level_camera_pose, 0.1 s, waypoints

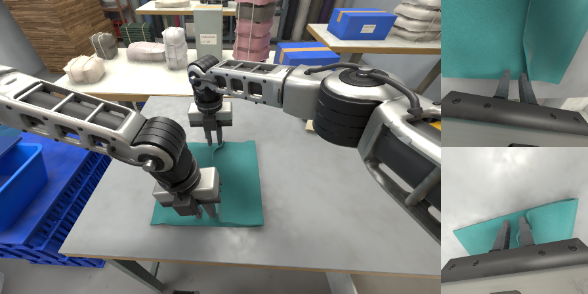R -17 393 408, 8 100 0, 99 -8 -6, 18. L -34 390 185, 25 97 -1, 97 -25 -5, 18. Base. Head 3 46. Camera 1162, 0 72 70, 100 0 0
R496598352508600500599492494018 L492598296525597499597475495018 B500500500 E500500

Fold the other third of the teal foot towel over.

R494596352504600500600496494018 L489595296520598499598480495021 E499500
